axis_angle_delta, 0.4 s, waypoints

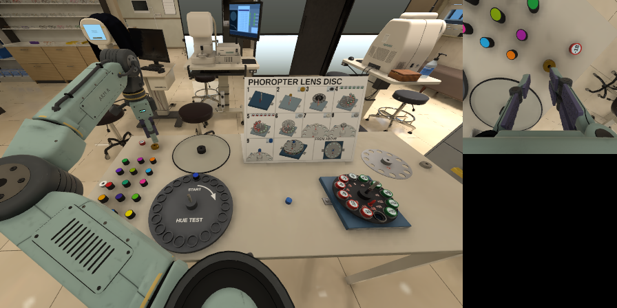R 728 287 76, 0 -1 -100, 85 53 -1, 35. Base. Camera 238 -2 434, 72 -2 -69, -3 -100 0

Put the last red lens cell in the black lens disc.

position: 3.8 7.9 -2.1; rotation: 0.02 -0.02 -1.00 10.9
base: 0.0 0.0 0.0
